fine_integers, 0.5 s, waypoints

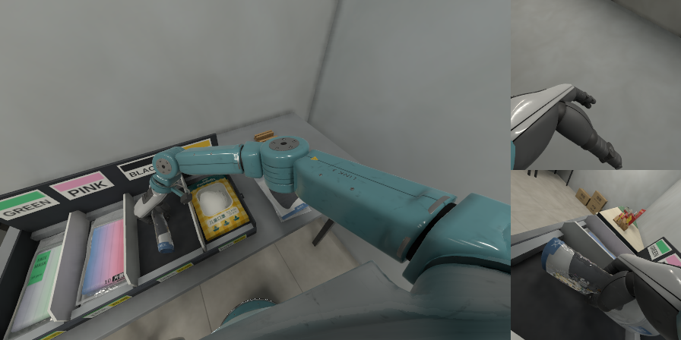R 454 166 55, -1 0 -100, -13 99 0, 0, tips 15 35 124, 22 50 125, 4 49 125. L 207 298 752, 83 -50 24, -45 -86 -24, 96, tips 15 12 123, 21 -106 124, 4 -106 125. Base. Head -20 48. Camera 131 -27 554, 63 -23 -74, -34 -94 0
45446,16561,5530,2091,-31283,53,0,1497,3541,12445,2167,4996,12502,409,4940,12546,20709,29847,75203,16645,-6950,22877,9600,1515,1195,12311,2121,-10565,12424,409,-10619,12530,0,0,0,-3488,8375

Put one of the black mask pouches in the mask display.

45415,16587,3916,2085,-31311,43,0,1498,3677,12462,2146,4851,12447,416,4888,12474,20707,29828,75199,16640,-6957,22879,9600,1513,1192,12311,2121,-10560,12426,409,-10614,12531,1,0,0,-3473,8389
